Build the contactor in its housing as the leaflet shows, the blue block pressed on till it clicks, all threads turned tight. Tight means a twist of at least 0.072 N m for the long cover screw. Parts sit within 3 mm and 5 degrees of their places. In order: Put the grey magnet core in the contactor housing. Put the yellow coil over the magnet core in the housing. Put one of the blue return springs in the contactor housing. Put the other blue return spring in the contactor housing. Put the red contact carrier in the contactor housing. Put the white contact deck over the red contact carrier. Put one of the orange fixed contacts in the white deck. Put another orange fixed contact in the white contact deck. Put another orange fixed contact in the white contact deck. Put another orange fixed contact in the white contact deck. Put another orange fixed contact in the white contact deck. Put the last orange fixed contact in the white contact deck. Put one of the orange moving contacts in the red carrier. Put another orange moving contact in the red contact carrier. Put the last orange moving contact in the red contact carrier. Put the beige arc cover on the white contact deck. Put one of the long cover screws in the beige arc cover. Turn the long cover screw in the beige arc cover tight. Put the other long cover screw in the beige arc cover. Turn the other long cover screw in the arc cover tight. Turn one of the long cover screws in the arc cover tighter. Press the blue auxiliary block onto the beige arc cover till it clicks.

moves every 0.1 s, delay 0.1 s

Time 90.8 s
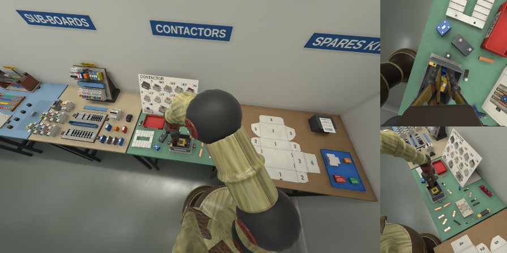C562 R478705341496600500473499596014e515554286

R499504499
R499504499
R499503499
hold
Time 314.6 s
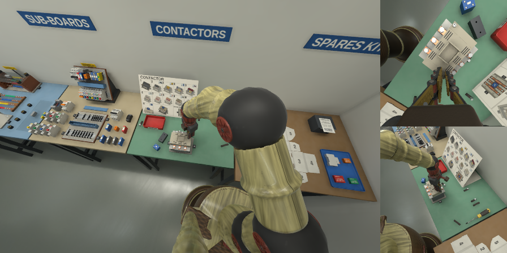C562 R502695344500600501444499583008e529547281

R501498503500563500500
R502498503501563500500
R503498503501564500500
R503498502501564500500
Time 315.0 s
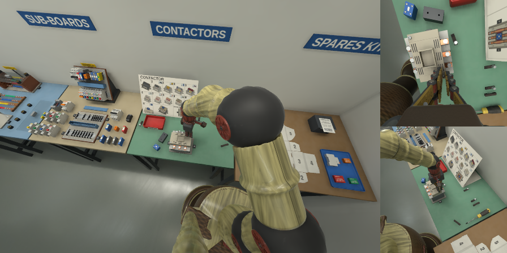C562 R502695346500600500528500596008e529547282

R504498501500564500500
R504498501500563500500
R505498500500563500500
R505498499501563499500
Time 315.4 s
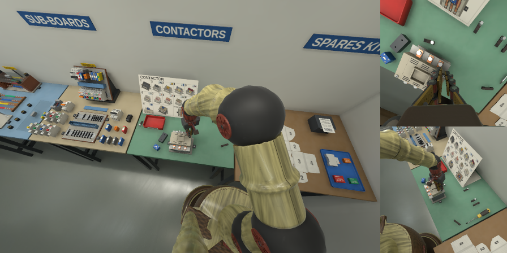C562 R503695347500600500596500529008e530548282

R504498498501564499500
R504498497500563500500
R504498497500563500500
R503498496500563500500
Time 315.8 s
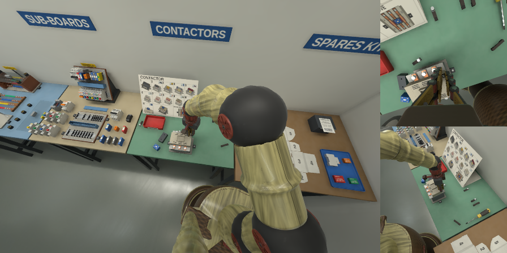C562 R505695347500600501589500455008e531547282

R502498496500564499500
R502498495500564500500
R501498495500563500500
R500498495500563500500
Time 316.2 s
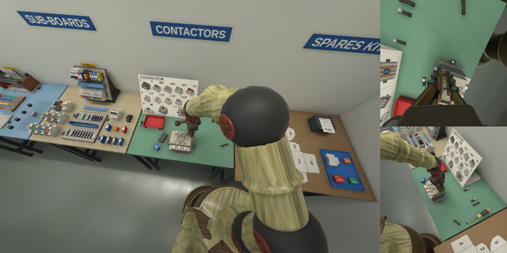C562 R505695346500600500522500403008e531547281

R499498496500564500500
R498498496500560500500
R499498497500539500500
R500498498500516500500
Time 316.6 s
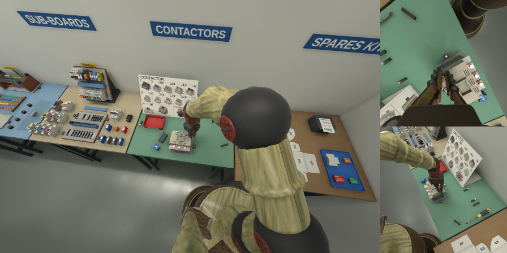C562 R505696344499600501440500420008e531547281

R500498499500503500500
hold
hold
R501498499500500500507
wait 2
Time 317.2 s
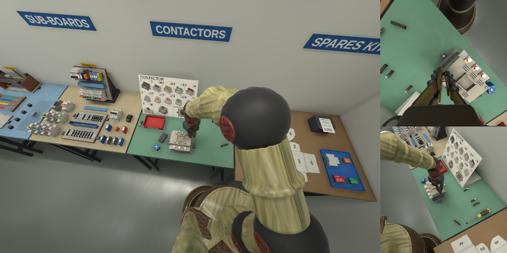C562 R505696344500600500422500437008e531547281

hold
hold
hold
R500498499500487500500
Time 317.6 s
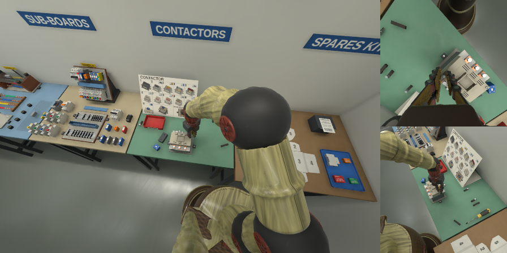C562 R505695344500600500422500437015e531546280

R501497500500466500500
R502497501501448500500
R503498502501441500500
R502498502500440500500
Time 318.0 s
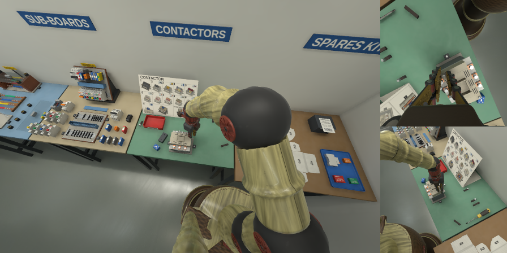C562 R505695345500600501452500412015e531546280

R500498502500441500500
R499498502500441500500
R499499502500440500500
R499498502500440500500
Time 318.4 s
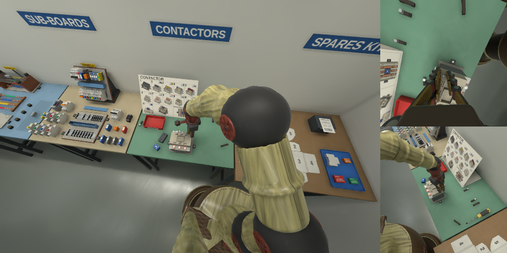C562 R505695346500600501522501402015e531547281

R498498501500440500500
R498498500500441500500
R497499500500440500500
R497499499500440500500
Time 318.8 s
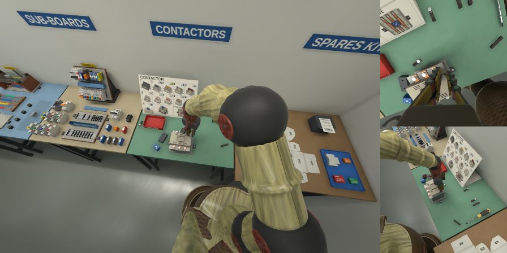C562 R505695347500600500587500451015e530547282

R497498498500440500500
R497498497500441500500
R497498497500441500500
R498499497500453500500
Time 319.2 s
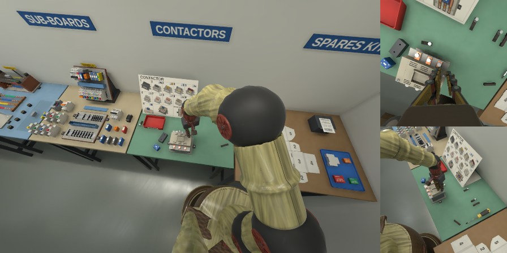C562 R503695347500600500595500530015e530547282

R500500498500474500500
R501501498500492500485
hold
hold
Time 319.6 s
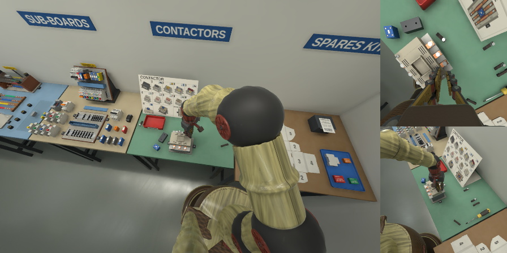C562 R503695347500600500566500575015e529548282

hold
hold
hold
hold
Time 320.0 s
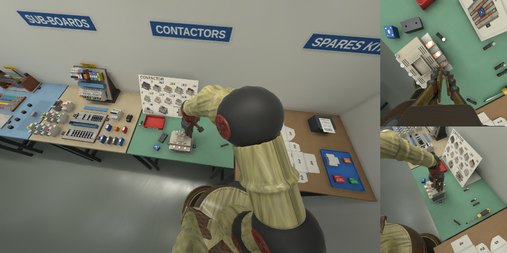C562 R503696346500600500567500575009e529548282

hold
R501499500501513500500
R502499500501536500500
R503499501500556500500
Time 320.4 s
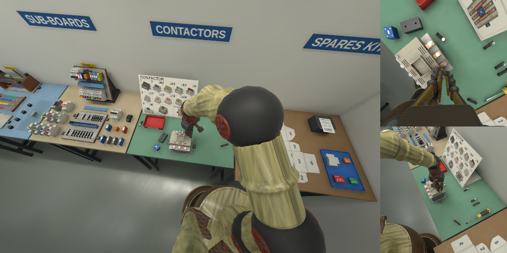C562 R503696347500600500570500571008e529548282

R504499500500563500500
R504499499500564500500
R504499499501563500500
R504499498501564500500
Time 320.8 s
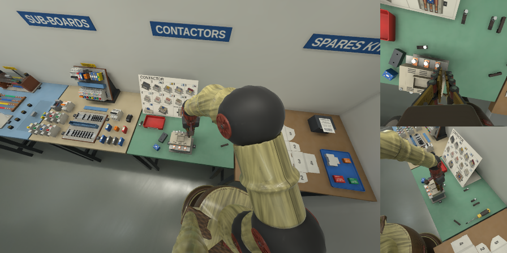C562 R504696347500600500600500498008e530548282

R504499497501564500500
R503499497500564500500
R503499496500563500500
R502499496500557500500
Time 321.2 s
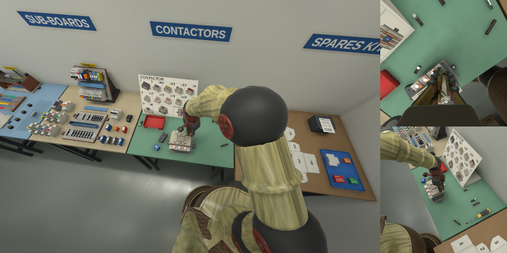C562 R505696347500600501570501429008e531547282

R501499496500546500500
R501499497500536500500
R501499497500532500500
R500499497500532500500
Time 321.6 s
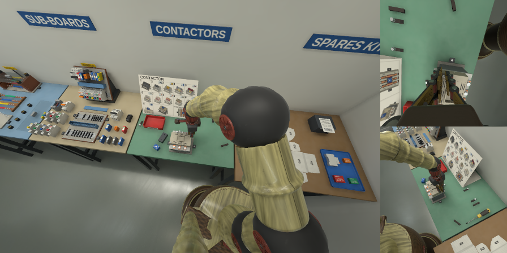C562 R505696346500600500500500400008e531547281

R500499497500532500500
R500499497500532500500
R500499497500532500500
R500499497500532500500
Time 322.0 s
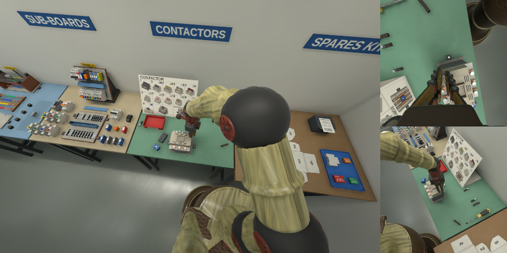C562 R505696345499600500458500409008e531547281

R499499498500532500500
R499499498500525500510
R500499499500513500508
R500499499500504500500
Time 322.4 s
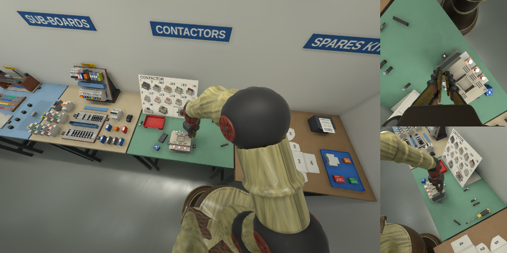C562 R505696344499600501425500434008e531547281

hold
hold
hold
R501499499500491500500
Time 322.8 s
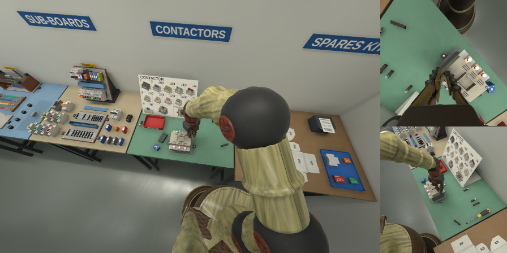C562 R505696344499600500422500437015e530547281

R502497499500475500500
R502498500501461500500
R502499501501456500500
R501500500500465500484
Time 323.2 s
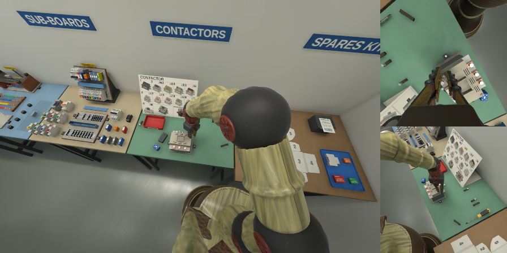C562 R505695344500600500443500418016e531547281

R501500499500482500500
hold
hold
hold
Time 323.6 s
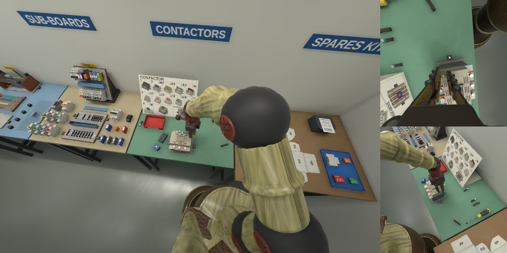C562 R505696345499600500472500404014e531547281

hold
hold
hold
R501499499500504500500
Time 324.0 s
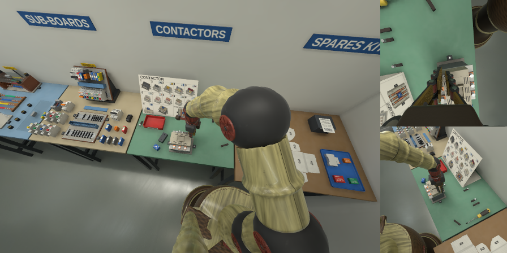C562 R505696345499600501471500404008e531547281

R501499498500512500500
R500499498500519500500
R500499498500522500500
R500499498500522500500
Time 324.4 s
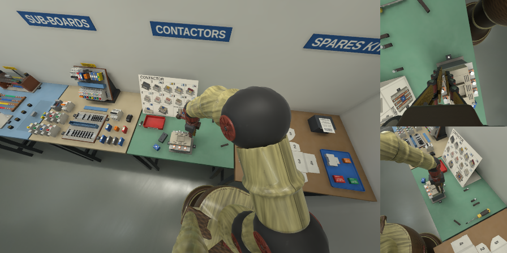C562 R505696345499600501462500407008e531547281

R500499498500522500500
R499499498500522499500
R499499498500522499500
R499499498500518500500
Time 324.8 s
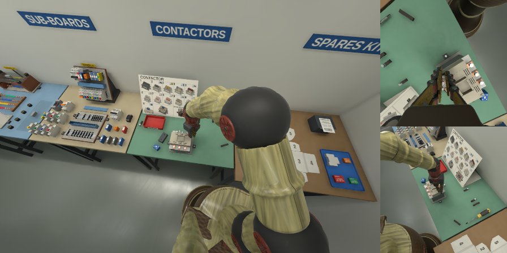C562 R505696344500600500434500425008e531547281

hold
hold
R500499499500501500500
hold
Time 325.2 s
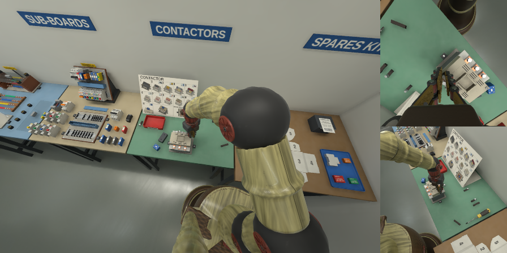C562 R505696344500600500423500436008e530547281

hold
R500499499500500500510
R500499499500500500507
hold
hold
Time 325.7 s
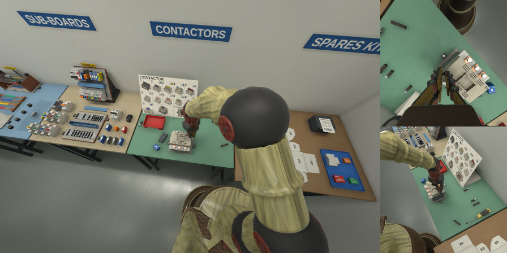C562 R505696344500600500423500437008e530547281

hold
hold
R501498499
R500492499501498500500
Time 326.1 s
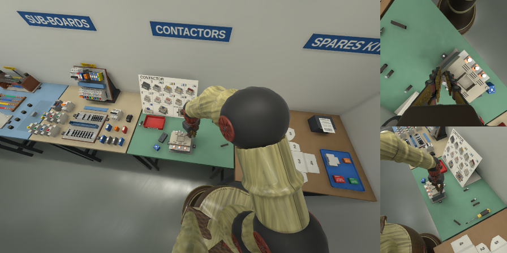C562 R505696344500600500422500437014e530547281

R499485498501495500500
R494483497500483500500
R490487495500471500500
R487494495500462500500
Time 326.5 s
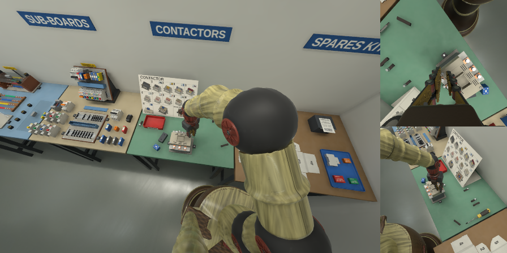C562 R503691344500600501433500426015e531545278

R487497495500460501500
R487498495499460501500
R487498495499460500500
R487498495500459500500
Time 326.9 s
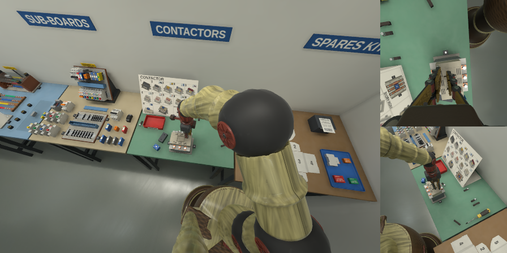C562 R498690342500600500481500402015e529544277

R487498495500459500500
R487498494500460501500
R487498494500460501500
R488498495500460501500
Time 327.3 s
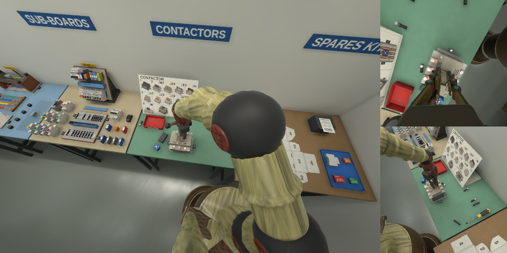C562 R492690340500600500537500407015e526545277

R487498495500459500500
R487498495500460500500
R487498495500460500500
R487498495500460501500
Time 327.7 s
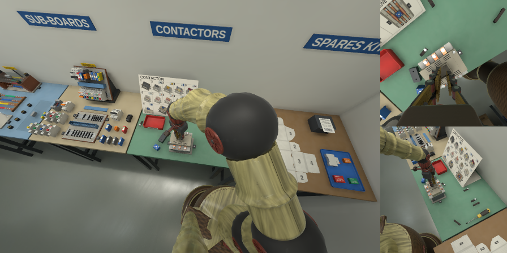C562 R487690339500600500581500441015e524545276

R487498495500459501500
R487498495500459500500
R487498494500460500500
R487499494500460500500
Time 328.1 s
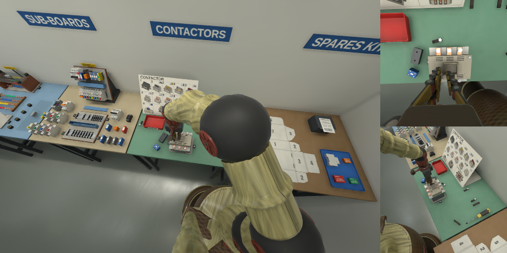C562 R482690337501600500600499494015e521546276

R487498495500460501500
R487498495500459501500
R487498495500460501500
R488499495500460500500
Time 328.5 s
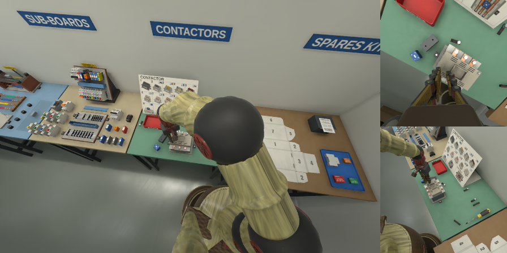C562 R477690336500600500591500541015e519546275

R488500495500461500500
R489503495500466500500
R492507496500473501500
R496510497500484501500
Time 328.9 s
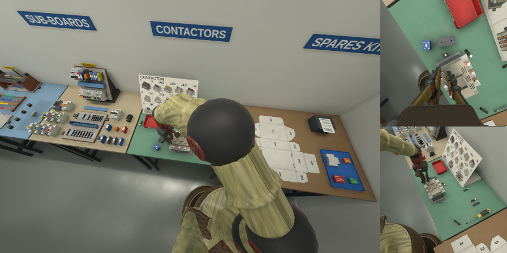C562 R471691334500600500554500584015e516547275

R499510498
R500507498
R501503498501500500485
hold
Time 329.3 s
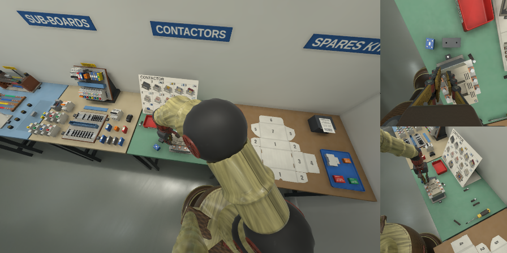C562 R471695334500600500546500589015e514549277

hold
hold
R500499499
hold
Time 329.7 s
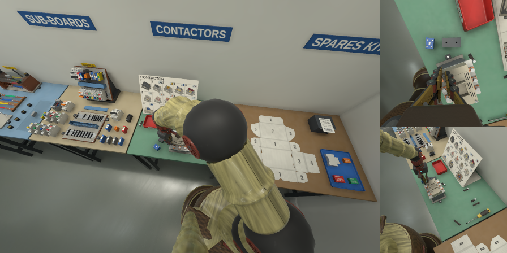C562 R471696334500600501545500589009e514549277

hold
hold
R500499499500504500500
R501499500500525500500
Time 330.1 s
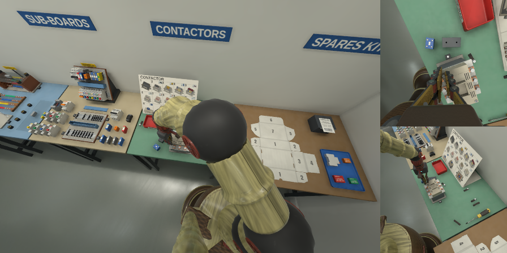C562 R471696334500600500546500589008e514549277

R502499501500547500500
R503499501500561500500
R504499501500563500500
R504499500500564500500
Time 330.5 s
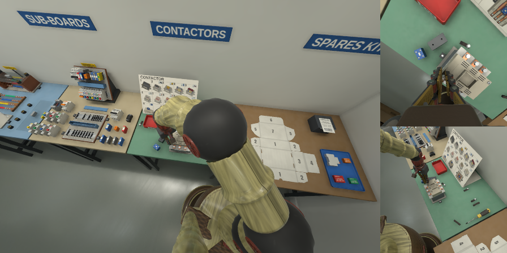C562 R471696335500600500590500544008e514550277

R504499500501564500500
R504499499501564500500
R504499498501564500500
R504499497500564500500
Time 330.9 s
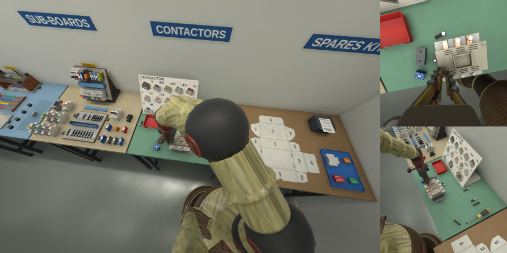C562 R473696335500600500591500459008e515549277

R504499497500561500500
R503499497500551500500
R503499497500540500500
R502499497500534500500
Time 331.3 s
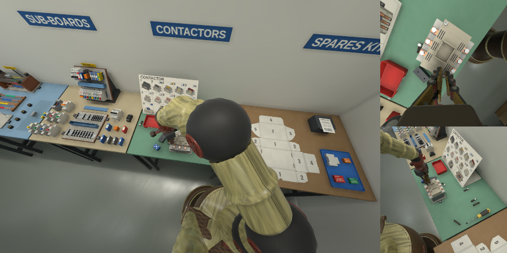C562 R474696334500600500537501407008e516549277

R502499497500532500500
R501499497500532500500
R501499497500532500500
R500499497500532500500
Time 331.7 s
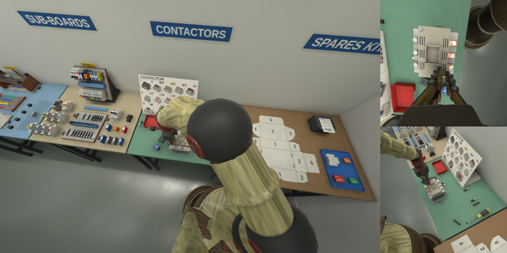C562 R474696333499600500498500400008e516549276

R500499497500532500500
R500499497500532500500
R500499497500530500510
R500499498500520500508
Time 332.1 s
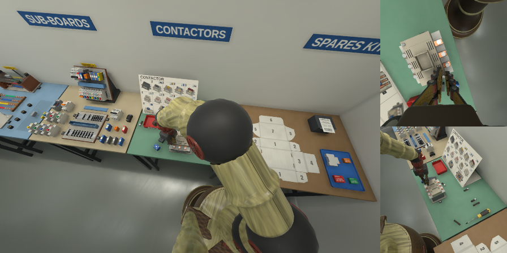C562 R474696333499600500451500413008e516548276

hold
hold
hold
hold
